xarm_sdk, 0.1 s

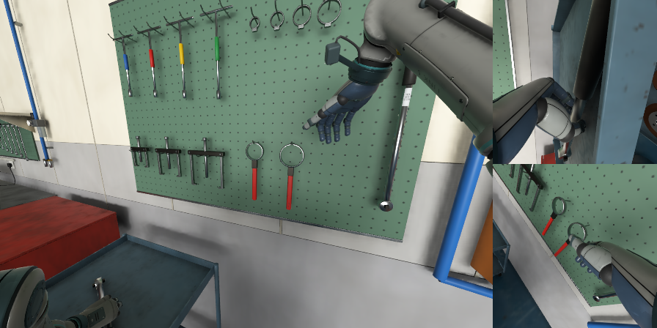R 527 -209 1427, 0 0 -100, 100 0 0, 0, tips 64 96 80, 23 89 110, 4 92 116, -14 87 111, -33 77 96. L 591 480 816, 49 47 -73, -71 70 -4, 16, tips 15 -31 122, 21 -61 122, 4 -62 123, -13 -60 119, -27 -60 108. Camera 143 -1 1460, 98 -1 -21, -1 -100 0
right.set_servo_cartesian([527.0, -208.6, 1427.1, 180.0, 0.0, 90.1])
right.set_gripper_position(0)
right.move_thumb(64.1, 95.8, 79.7)
right.move_index(23.0, 88.8, 109.8)
right.move_middle(4.4, 92.5, 116.3)
right.move_ring(-14.1, 86.9, 111.0)
right.move_little(-32.6, 76.6, 96.1)
left.set_servo_cartesian([591.1, 479.7, 815.7, -177.0, 42.7, -132.3])
left.set_gripper_position(146)
left.move_thumb(15.3, -30.5, 122.3)
left.move_index(20.8, -60.9, 122.4)
left.move_middle(4.1, -62.3, 123.1)
left.move_ring(-12.6, -59.7, 119.5)
left.move_little(-27.5, -60.3, 107.7)

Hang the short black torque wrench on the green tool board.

right.set_servo_cartesian([527.2, -208.4, 1427.1, 180.0, 0.0, 90.1])
right.move_thumb(64.4, 96.1, 80.2)
right.move_index(23.0, 88.6, 109.8)
right.move_middle(4.4, 92.3, 116.3)
right.move_ring(-14.1, 86.7, 111.0)
right.move_little(-32.6, 76.2, 95.6)
left.set_servo_cartesian([591.2, 479.9, 815.2, -177.1, 42.7, -132.3])
left.set_gripper_position(0)
left.move_thumb(15.3, -31.6, 122.3)
left.move_index(20.8, -55.9, 121.4)
left.move_middle(4.1, -56.3, 123.1)
left.move_ring(-12.6, -54.7, 119.5)
left.move_little(-27.5, -55.3, 107.7)
